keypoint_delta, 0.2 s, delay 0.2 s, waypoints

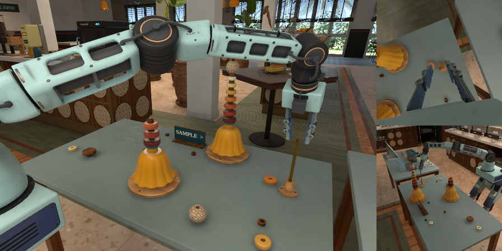R 340 306 673, 22 92 33, 83 0 -56, 41. Base. Camera 524, 0 38 93, 100 0 0

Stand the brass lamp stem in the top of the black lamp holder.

R500570500500500500500500500 B500500501
